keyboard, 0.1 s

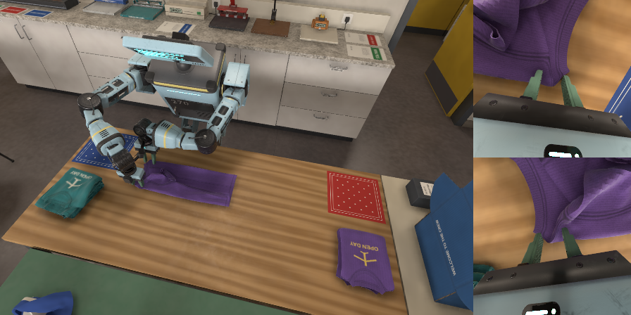R -445 1048 761, 2 99 13, 98 1 -21, 37. L -418 1047 906, -3 99 -14, -98 0 21, 38. Base. Camera 1865, 3 74 67, 100 -4 0

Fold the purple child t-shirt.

R> f1
